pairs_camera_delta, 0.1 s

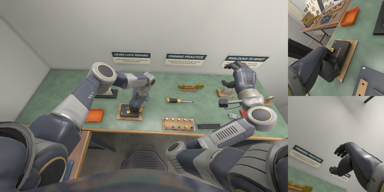R 382 -99 515, 8 -31 95, 7 -95 -31, 50, tips 15 14 124, 21 79 126, 4 79 125, -12 80 122, -28 82 109. L -59 77 782, 0 53 85, 66 -64 40, 0, tips 17 -34 106, 19 -54 108, 6 -43 74, -10 -40 66, -21 -39 60. Base. Head 3 58. Camera 739, 0 -53 -85

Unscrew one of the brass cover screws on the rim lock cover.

R: position x=+1 y=+0 z=+0 thumb thumb_x=+0 thumb_y=+0 thumb_z=+0 index index_x=+0 index_y=+0 index_z=+0 middle middle_x=+0 middle_y=+0 middle_z=+0 ring ring_x=+0 ring_y=+0 ring_z=+0 little little_x=+0 little_y=+0 little_z=-1 | L: position x=+2 y=-1 z=+1 rotation rx=+0.5 ry=-9.6 rz=-15.3 grip=+1 thumb thumb_x=+1 thumb_y=-4 thumb_z=-2 index index_x=+1 index_y=+3 index_z=-3 middle middle_x=+0 middle_y=+0 middle_z=-3 ring ring_x=+0 ring_y=+0 ring_z=-3 little little_x=+0 little_y=+0 little_z=-3 | base forward=+0 left=+0 turn_left=+0.0
